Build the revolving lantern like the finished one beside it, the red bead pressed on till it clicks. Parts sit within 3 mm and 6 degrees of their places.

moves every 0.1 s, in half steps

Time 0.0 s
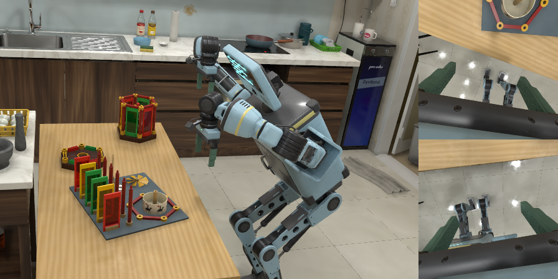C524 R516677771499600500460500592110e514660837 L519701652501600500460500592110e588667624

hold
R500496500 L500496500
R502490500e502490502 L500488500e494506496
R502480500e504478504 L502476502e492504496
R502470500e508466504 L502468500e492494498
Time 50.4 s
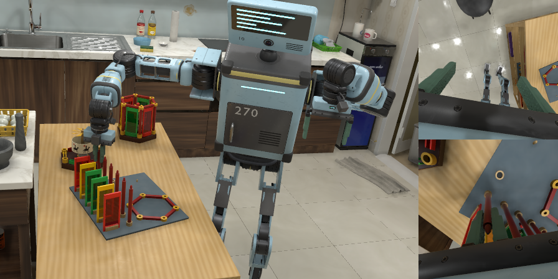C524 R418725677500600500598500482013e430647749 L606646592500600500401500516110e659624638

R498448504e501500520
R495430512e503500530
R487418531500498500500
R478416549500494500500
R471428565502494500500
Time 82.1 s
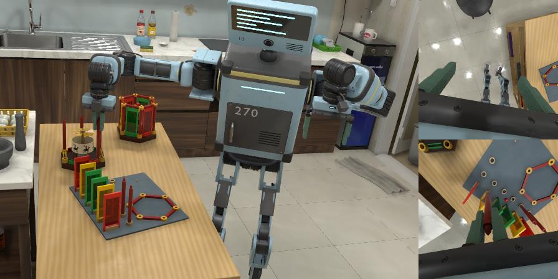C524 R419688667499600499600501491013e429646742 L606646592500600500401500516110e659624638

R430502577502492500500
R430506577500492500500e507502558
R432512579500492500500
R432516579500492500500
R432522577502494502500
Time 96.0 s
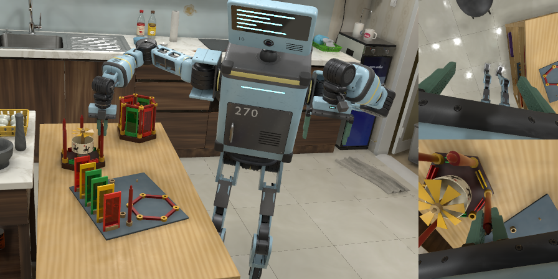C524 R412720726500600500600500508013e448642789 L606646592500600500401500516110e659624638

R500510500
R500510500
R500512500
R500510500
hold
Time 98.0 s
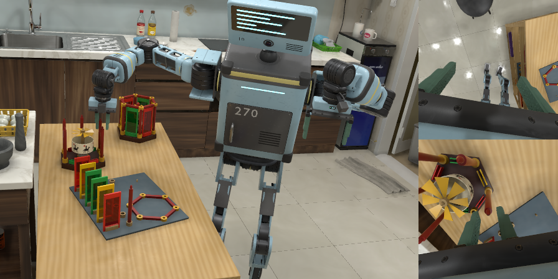C524 R412711726500600500600500508030e450641790 L606646592500600500401500516110e659624638

R505448488500502500500
R514460463
R527466435500504500504
R534474416500506500500
R538480408500506500500e457510440
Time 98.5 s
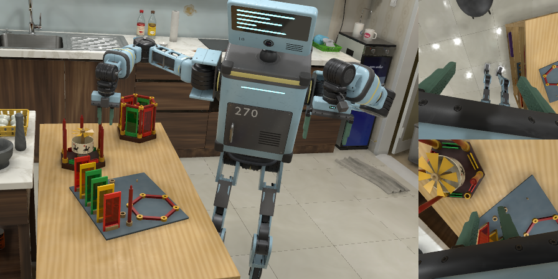C524 R418701711499600500600501504034e445639784 L606646592500600500401500516110e659624638

R540486404500506500500e455516432
R538490404500508500500e456514426
R540494404500508498500
R540496404500506498500
R540496404500506500500
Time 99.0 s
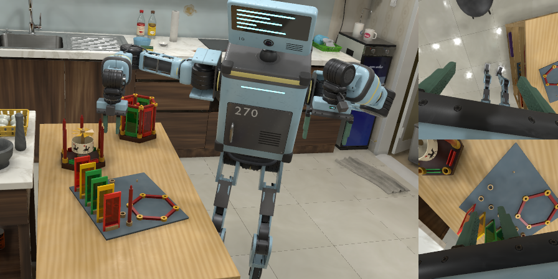C524 R429699685500600500600500498034e434643763 L606646592500600500401500516110e659624638

R540498404500506502500
R540500406500506500500
R540502404498506500500
R540504404498506500500
R540506404500508500500
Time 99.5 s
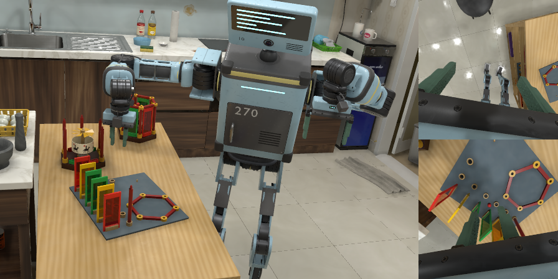C524 R439699658499600500600501492034e429648737 L606646592500600500401500516110e659624638

R540508404500508500500
R540508404498506500500e513510399
R540510406498506500500
R540512406500506500500
R538518408500506500500
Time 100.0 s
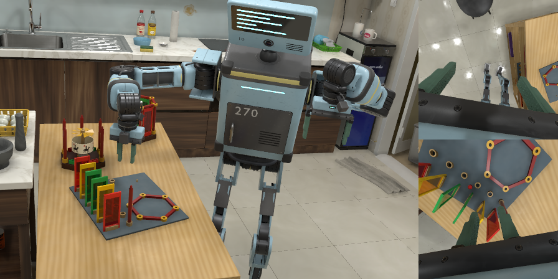C524 R450702632500600501599500486034e433652709 L606646592500600500401500516110e659624638

R538524408498506502500
R532530422498506502500
R523534443
R512534467
R505528488
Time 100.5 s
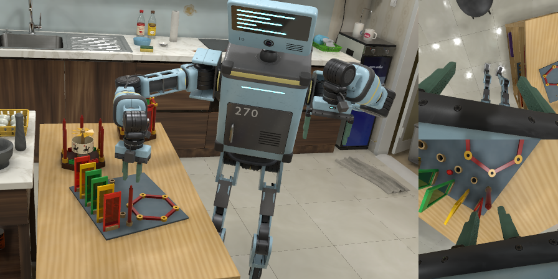C524 R456710616499600500598501482034e442656692 L606646592500600500401500516110e659624638

R500516498
hold
R500502502
hold
R500502500500502500500
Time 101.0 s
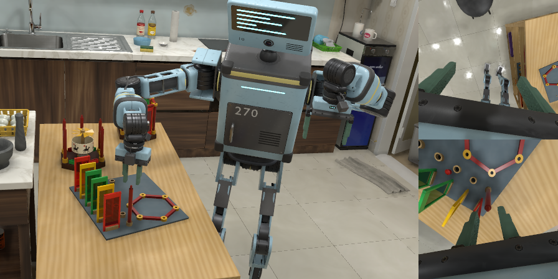C524 R456711616499600500598501482034e442657692 L606646592500600500401500516110e659624638

R498510500
R500522500
R500534500
R500540498
R500542500
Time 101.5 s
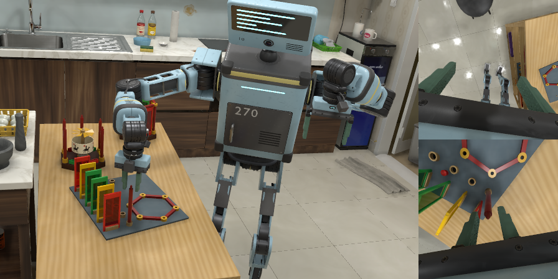C524 R456719616499600500598501481034e443659691 L606646592500600500401500516110e659624638

R500542500
R500536500
R500528500
R500516500
hold
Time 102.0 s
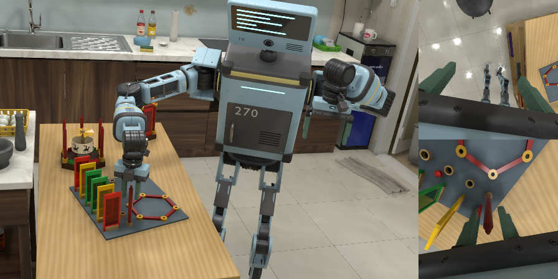C524 R456727616499600500598501482034e444663691 L606646592500600500401500516110e659624638

hold
R500500500500500500474
hold
hold
hold
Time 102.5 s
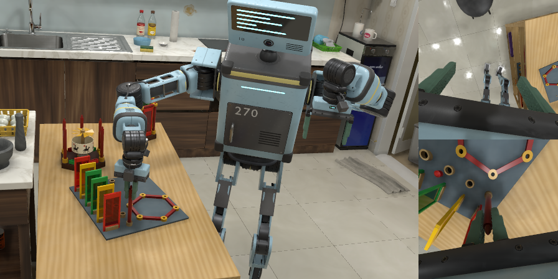C524 R456727616499600500598501482013e444663691 L606646592500600500401500516110e659624638

hold
hold
R502486500500500500494
R500472500
R496460504e490476508
R491456516500498498500
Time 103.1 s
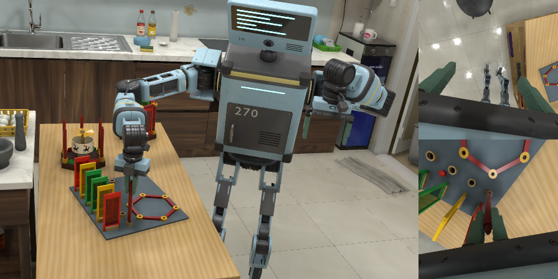C524 R456720617499600499598501482013e443660692 L606646592500600500401500516110e659624638

R474456541500496498500
R457458564500494500500
R448466581500494500500
R444472587502494500500
R442478589502494500500
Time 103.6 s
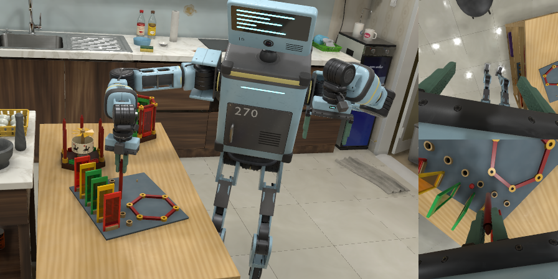C524 R443711637499600499599501487013e433655710 L606646592500600500401500516110e659624638

R442482589500492500500
R442486591500492500500
R442488591502494500500
R442490589502494500500
R442492589502492500500
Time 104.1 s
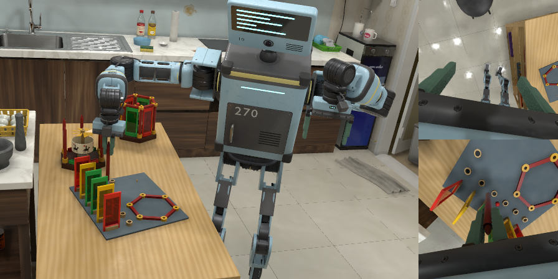C524 R428707661499600500600501494013e429649735 L606646592500600500401500516110e659624638

R442494591500492498500
R442496591500492500500
R442498591500492500500
R442500589502494500500e517482573
R440502589502494500500e519488567
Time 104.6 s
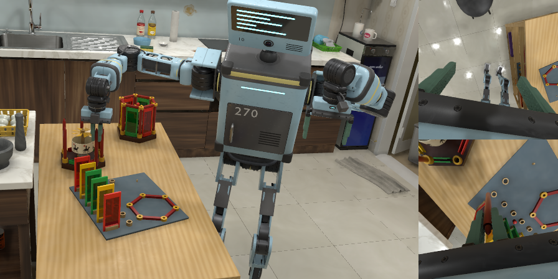C524 R412707686499600500600501501013e432643757 L606646592500600500401500516110e659625638

R442504589502494500500e521488563
R442510591500494500500e521488555
R444518587500492500500
R453524572500494500500
R464530554500496502500
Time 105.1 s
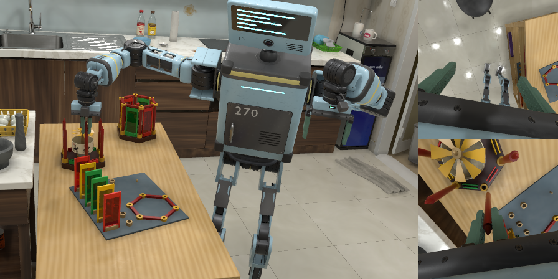C524 R398712708500600500600500507013e437640771 L606646592500600500401500516110e659624638

R481532529
R494526510
R498514502
R500506500
hold
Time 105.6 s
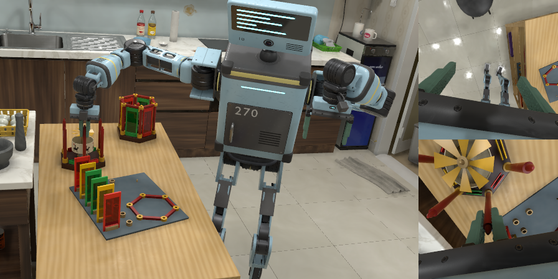C524 R397716711499600500600501508013e437640772 L606646592500600500401500516110e659624638

hold
hold
R500504498
R500508498
R500510498
R500508498
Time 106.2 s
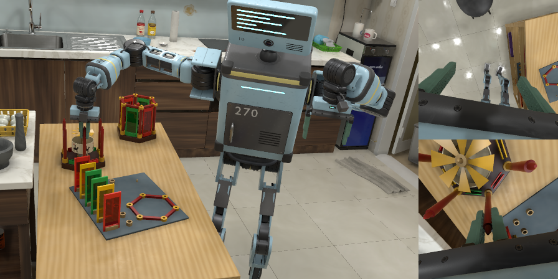C524 R397718710499600500600501508013e437640771 L606646592500600500401500516110e659624638

R500508500
R500510500
R500510500
R500510500
R500512500
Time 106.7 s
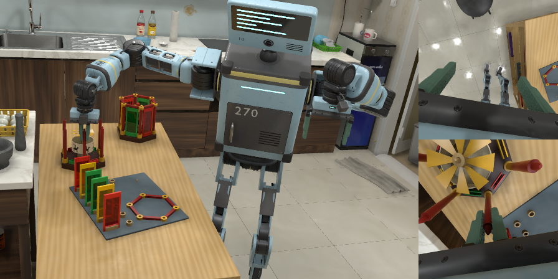C524 R397721710499600500600501508013e437641770 L606646592500600500401500516110e659624638

R500512500
R500512500
R500510500
R500506500
hold
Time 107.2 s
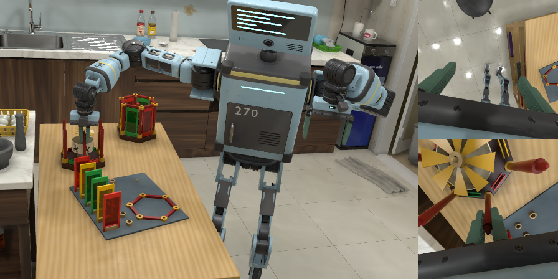C524 R397723710499600500600501508013e436641770 L606646592500600500401500516110e659624638

hold
hold
R500502500500500498517
hold
hold
hold
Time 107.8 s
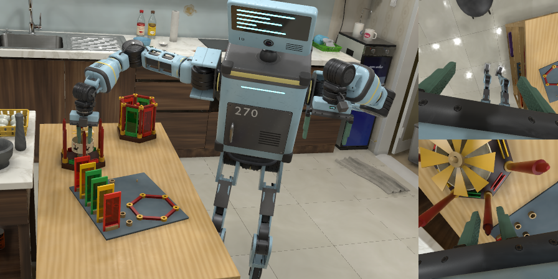C524 R397723710500600500600500508030e436641769 L606646592500600500401500516110e659624638

hold
R500488500e502504506
R500472500e504502510
R500454500e507496514
R500438500e509496518
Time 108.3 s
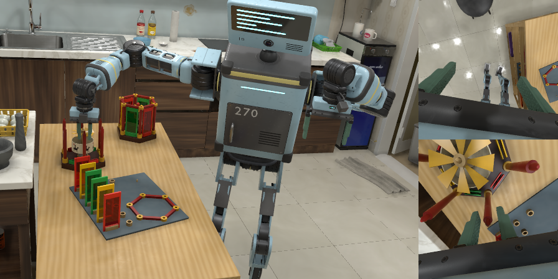C524 R397718710500600500600500508030e437641771 L606646592500600500401500516110e659624638

R500438496500502500500e507494512
R502454492500506500500
R505472478500516500500
R506484464500526500496
R508492454500534500500
